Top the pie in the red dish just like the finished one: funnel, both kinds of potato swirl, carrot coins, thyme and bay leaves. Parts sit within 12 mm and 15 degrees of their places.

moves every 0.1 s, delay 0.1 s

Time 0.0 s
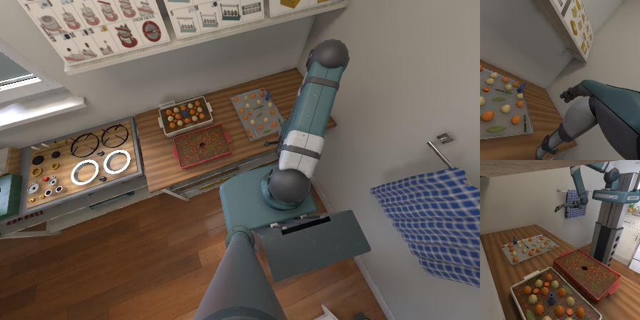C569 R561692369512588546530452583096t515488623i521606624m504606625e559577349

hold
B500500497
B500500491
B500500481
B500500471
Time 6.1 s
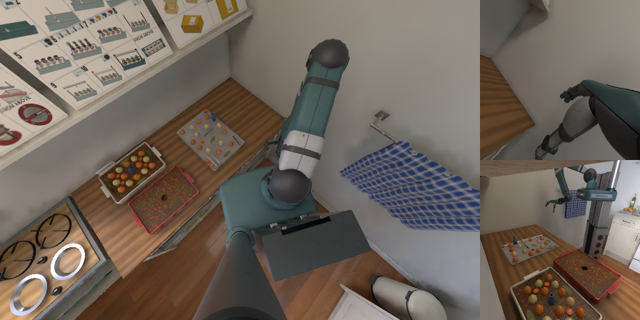C569 R561692369512588546530452583096t515488623i521606624m504606625e559577349

R482494512497494501500t500512501i500488501m500488500
R471490519496490501500t500512501i500486501m500488500
R462487523495488501500t500512500i500489500m500488500
R458486525494487501500t500512500i500489500m500488500
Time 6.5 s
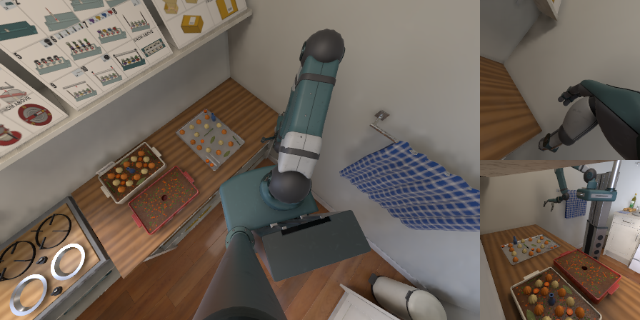C569 R551689375507590543521456587078t515500624i521592626m504594625e552570347

R456485526494487500500t500512500i500489500m500488500
R455484526494487500500t500512500i500489500m500488500
R453484524493487500500t500511500i500488500m500488500
R451484522493488500500t500510500i500495500m500495500
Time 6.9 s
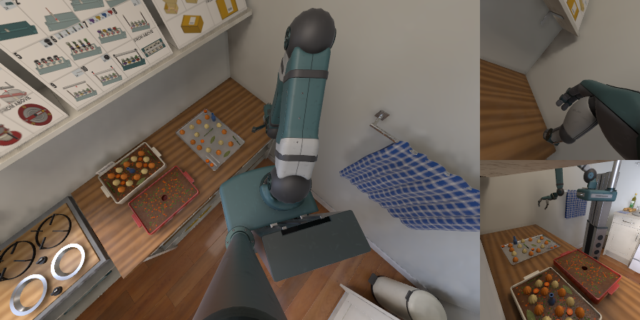C569 R533683386499594535504465593049t515514624i521578626m504579625e538557341

R451483520493488500500t500502500i500495500m500495500
R450483517493488499500t500503500m500497500
R450483514493488499500i500496499m500498499
R449482512493489499500t501511498i500492498m500496499
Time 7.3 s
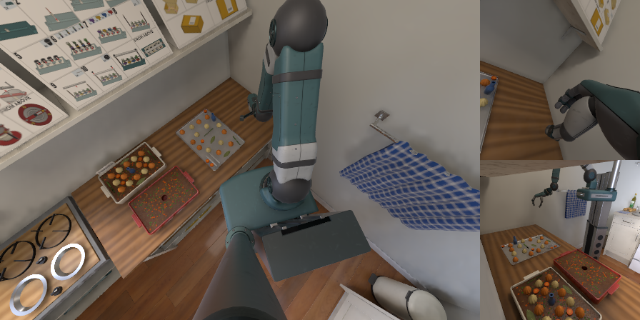C569 R512677393495597525486475596037t515520625i521572626m504572625e527549332

R448482509493489499500t500503500i500498500m500499500
R447482505493489498500t500499500i500502501
R447481502492489497500i500504501
R448481498493489497500
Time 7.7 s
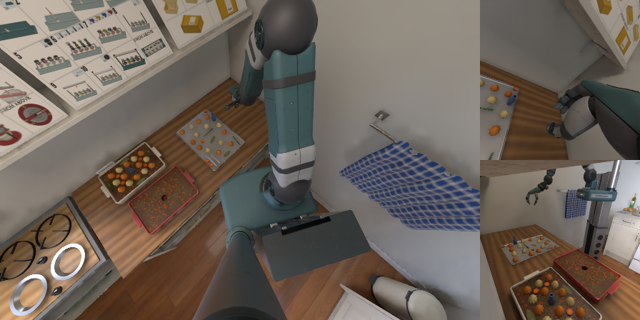C569 R491669396495599513470486594031t515524624i521570625m504571625e520544325

R451482495493489497500
R457485494494491497500
R463487494495493498500
R472490495497495499500
